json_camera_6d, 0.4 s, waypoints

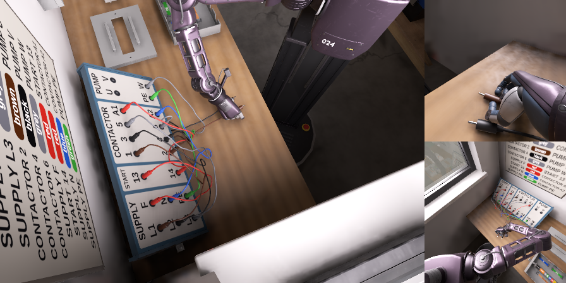R 96 -118 1064, 35 0 94, 54 82 -20, 9, tips 14 24 90, 15 55 91, 5 37 62, -9 34 55, -18 33 50. Base. Camera 958, 4 -34 -94
{"arm": {"position": [0.096, -0.118, 1.064], "rotation": [0.765, -0.575, -0.291, 0.538, 0.818, -0.202], "gripper": 0.009, "thumb": [0.014, 0.024, 0.090], "index": [0.015, 0.055, 0.091], "middle": [0.005, 0.037, 0.062], "ring": [-0.009, 0.034, 0.055], "little": [-0.018, 0.033, 0.050]}, "base": [0.000, 0.000, 0.000]}

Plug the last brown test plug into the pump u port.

{"arm": {"position": [0.094, -0.120, 1.068], "rotation": [0.765, -0.575, -0.289, 0.538, 0.818, -0.202], "gripper": 0.000, "thumb": [0.015, 0.032, 0.088], "index": [0.016, 0.045, 0.088], "middle": [0.005, 0.037, 0.061], "ring": [-0.009, 0.034, 0.054], "little": [-0.018, 0.033, 0.049]}, "base": [0.000, 0.000, 0.000]}
